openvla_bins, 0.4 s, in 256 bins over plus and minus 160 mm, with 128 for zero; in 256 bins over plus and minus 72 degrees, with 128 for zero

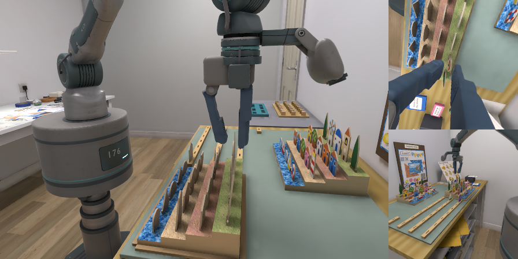R 81 18 445, 3 96 29, 98 3 -20, 20. Base. Camera 335, -3 -96 -29

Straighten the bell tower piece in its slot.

128 138 127 128 128 128 57 128 128 128
